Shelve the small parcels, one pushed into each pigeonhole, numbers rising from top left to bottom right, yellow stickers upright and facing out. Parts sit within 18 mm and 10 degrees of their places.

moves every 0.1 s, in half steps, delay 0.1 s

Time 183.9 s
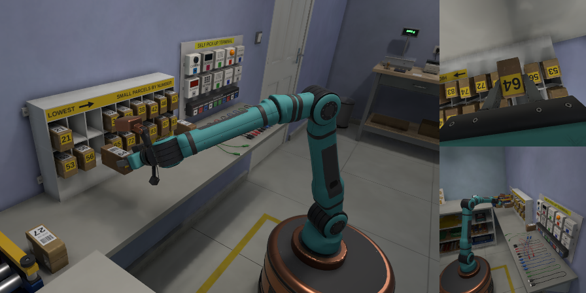C527 R423637484427548548445500417043

R461498527
R438498543
R428498551
R425496553
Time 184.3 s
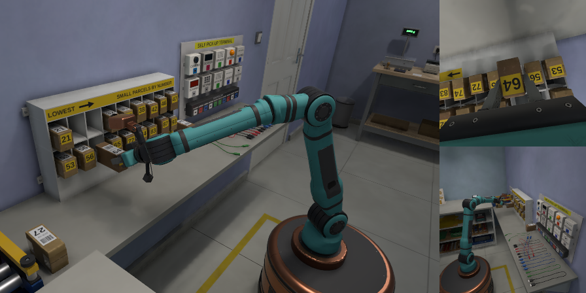C527 R414638490427549548445500417043

R426494552
R433496547
R442496544
R454500534
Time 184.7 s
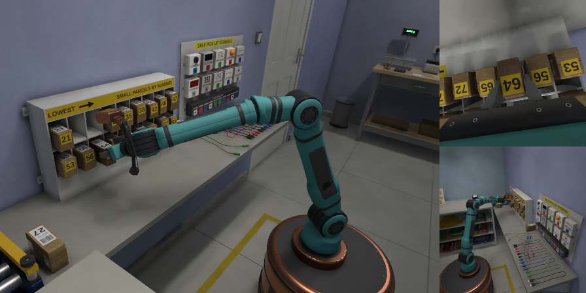C527 R402638499427549548445500417043

R465502525
R475504519
R484504513
R492502508
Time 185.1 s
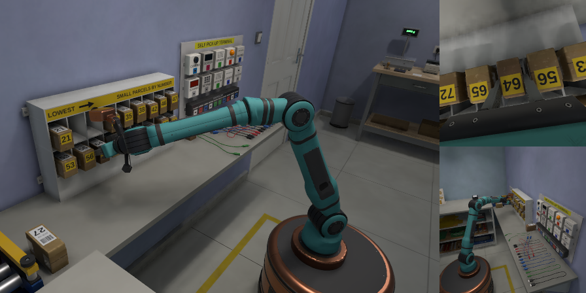C527 R396639502427548548445500417043

hold
R501498502
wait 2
R501498502500500500510
R503498501500500500507
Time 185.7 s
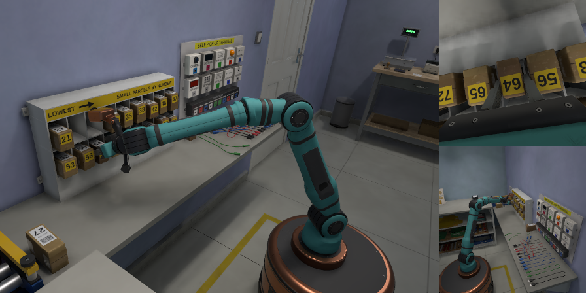C527 R395639503427548548445500417043

hold
hold
R510496498
R521496489
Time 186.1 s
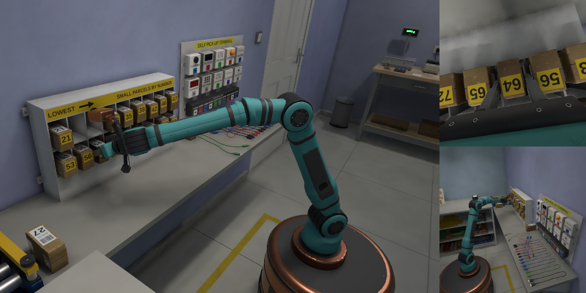C527 R396640503427548548445500417050

R542496476
R561496464
R577494466499500498500
R586492482498500496500
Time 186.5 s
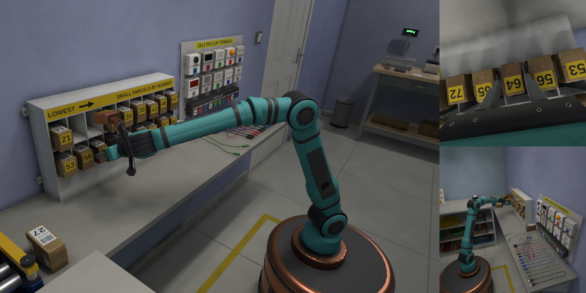C527 R405639497427548548445500417050

R591490510496500495500
R598486542495500493500
R599482571495500493518
R596480590494502492500
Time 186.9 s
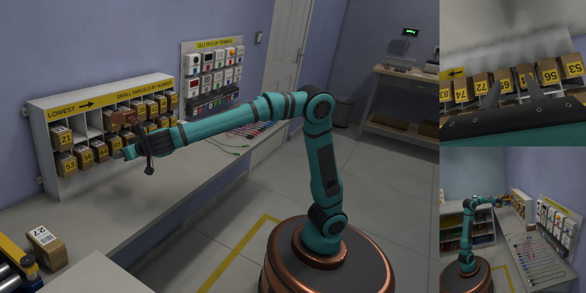C527 R421638502428552547445500416053

R590478601495502493500
R583478606495502493500
R582476609496500495500
R578476610498500494500
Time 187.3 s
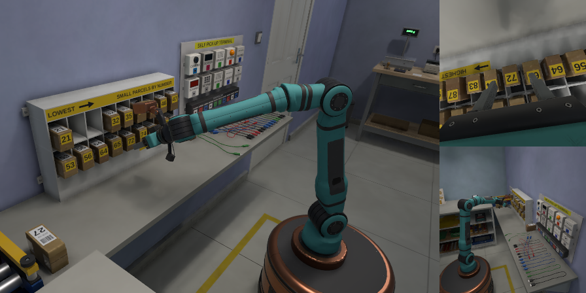C527 R436634520431555546445500417068

R577474613498500494500
R574474615498502496500
R574474615497502497500
R572478615497502497500
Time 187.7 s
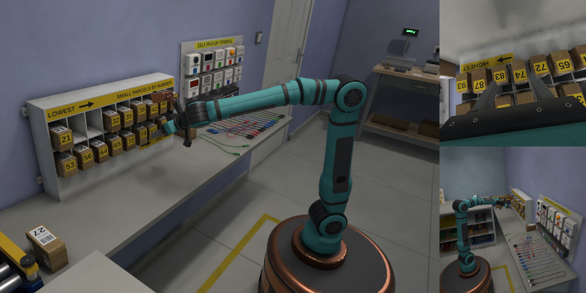C527 R449630540432558545444500417068

R571480618
R567486619498502494500
R563492621498502494500
R560500622498500494500
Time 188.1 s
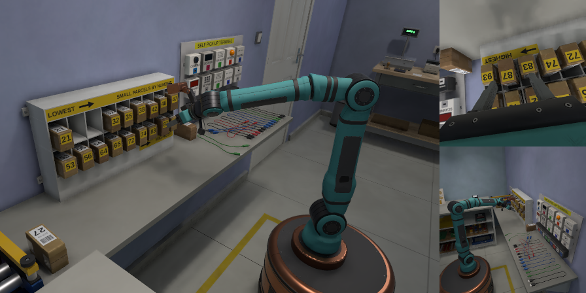C527 R460628561434561544444500417068

R555508622498500494500
R550516624498500494500
R543530623497502493500
R534540622495502493500
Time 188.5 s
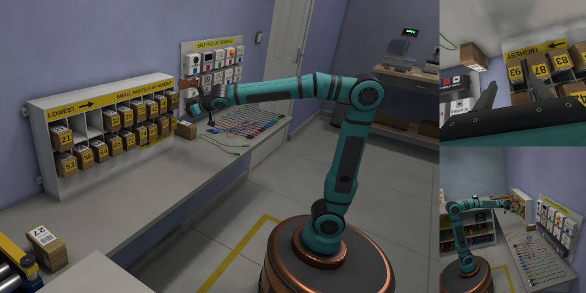C527 R469631583436564543444500417068

R526552619495502493500
R519560618495502493500
R512566612497500493500
R510564606497500493500
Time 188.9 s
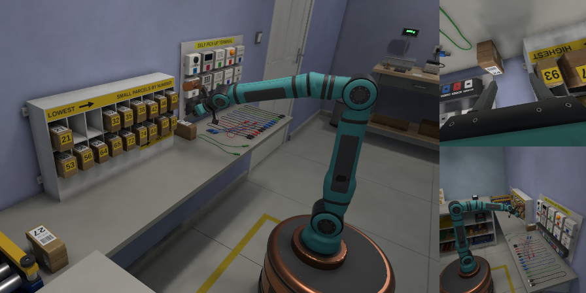C527 R472642604439568541444500417068

R510556591498500494500
R510544576498502494500
R508528551
hold
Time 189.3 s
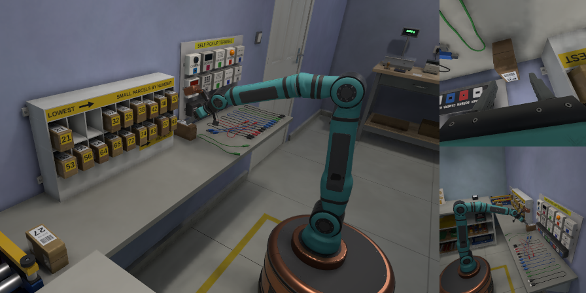C527 R474651618441571540444500417068

R503502507
R502498499500500500500
hold
hold
hold
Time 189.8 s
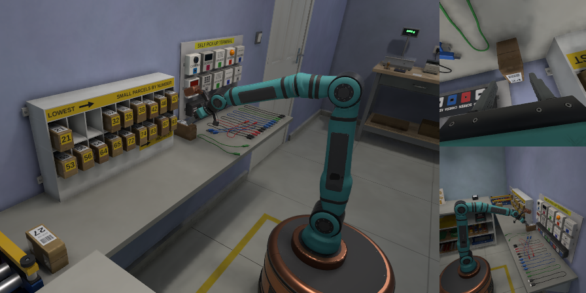C527 R474651619442571540444500417068

hold
R501496497
R502496495
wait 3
R498514501500500500496
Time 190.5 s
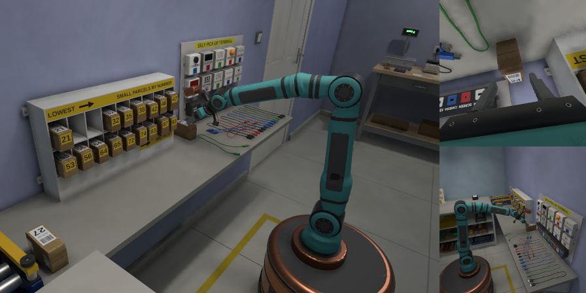C527 R474651619442571540444500417068

R494530502
R493546503500500500496
R493550505
R495544504500500500496
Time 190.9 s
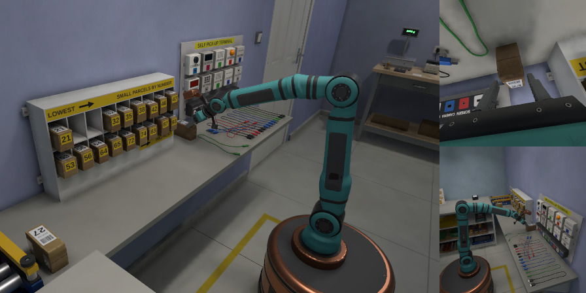C527 R472658619442571540444500417060

R495534504
R498518501
R499508498
hold
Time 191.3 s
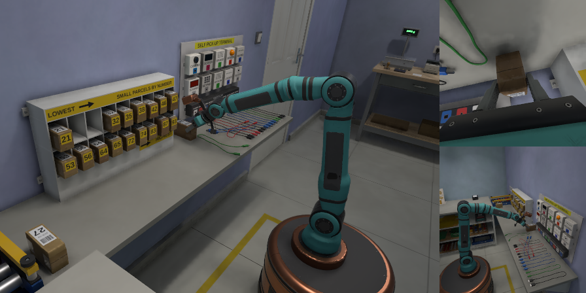C527 R472663620442571540444500417056

R501498497500500500496
hold
R502496499500500500496
hold
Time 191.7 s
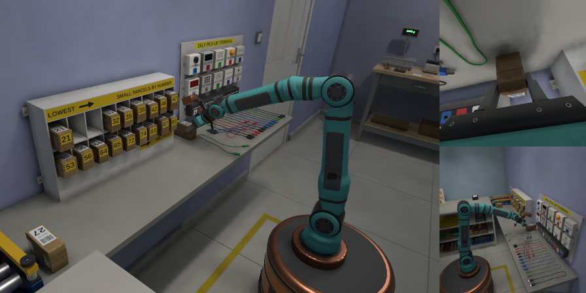C527 R472663620442571540444500417051

R502494499500500500496
R504476494500502500500
R506456489500506500500
R514434472500514500500
R522426454499522498500
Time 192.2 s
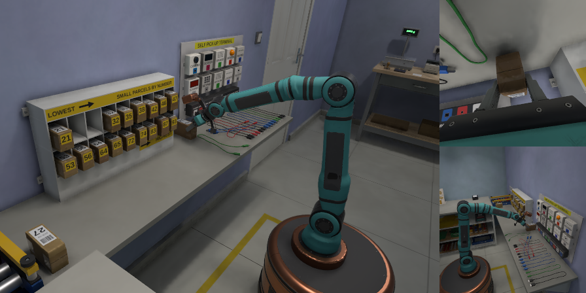C527 R472659619443571541442500419051

R527430435498530496500
R531438422497534497500
R525454414497538499500
R522466406500538500500
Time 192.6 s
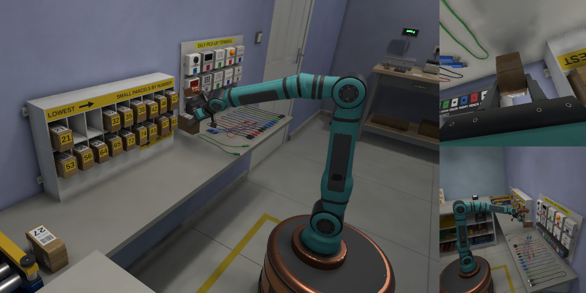C527 R477648608452573549428500430051

R515478401502538499500
R512484398502536499500
R510490398503536501500
R507496397501536502500
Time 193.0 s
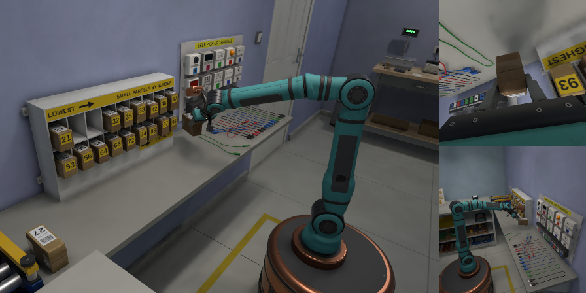C527 R479644591465573559414500449051

R505502398503536501500
R503506397503536501500
R503512397502536499500
R501518398502536499500
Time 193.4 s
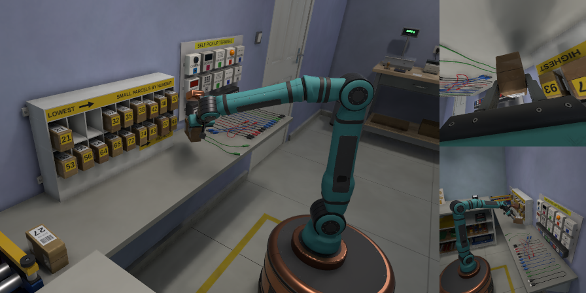C527 R480644573478571567405500469051

R496530402502538499500
R490540409502538499500
R488554418500536500500
R486562430499532498500
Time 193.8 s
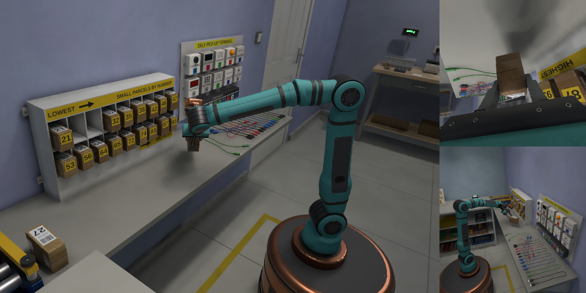C527 R479650556494570571400499492051

R490560450497524499500
R493554468497514499500
R499540487
R500526496500502500500
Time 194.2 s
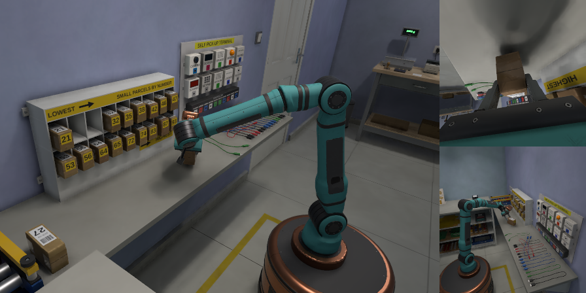C527 R477660548503571571400500505051

R503514501
hold
hold
hold
